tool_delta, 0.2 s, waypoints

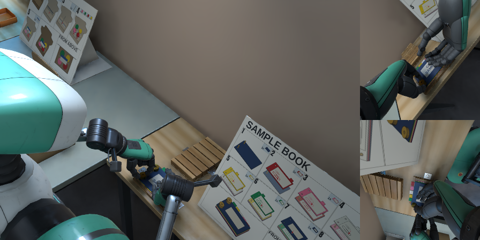R 2 936 776, -23 27 94, 7 96 -26, 17, tips 15 31 125, 21 63 125, 4 63 125, -12 63 121, -28 65 110. L -73 963 808, 4 100 3, -93 5 -36, 5, tips 15 -33 124, 15 -61 126, 7 -44 63, -9 -41 57, -21 -41 51. Base. Camera 1000, 3 68 74, 100 -4 0

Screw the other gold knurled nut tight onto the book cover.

R500502501501500500502t500500500i500500500m499503500r500499500l500500500 L500501499500504553495t503481493i503521492m500499500r499499499l500500500 B500500500
